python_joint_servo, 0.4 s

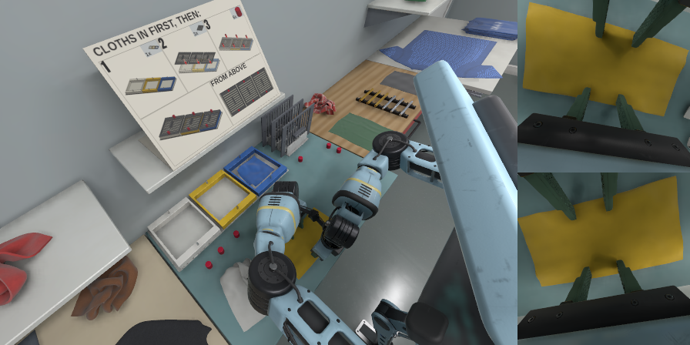R joints 103 14 -102 112 62 -84 102, 400 -6 17, 22 -1 -97, 0 -100 1, 47. L joints 109 2 -107 65 105 -79 -120, 503 -7 16, -23 1 -97, -1 100 1, 47. Torso joints 431. Base. Camera 279 320 821, 50 -42 -76, -72 -69 -9
right.servo_j([1.803, 0.250, -1.783, 1.961, 1.082, -1.462, 1.780])
right.gripper.move(0.047)
left.servo_j([1.907, 0.043, -1.868, 1.126, 1.832, -1.384, -2.099])
left.gripper.move(0.047)
torso.move(0.431)
base.move(0.000, 0.000, 0.000)

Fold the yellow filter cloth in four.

right.servo_j([1.798, 0.251, -1.786, 1.955, 1.076, -1.457, 1.775])
left.servo_j([1.899, 0.034, -1.868, 1.106, 1.834, -1.392, -2.108])
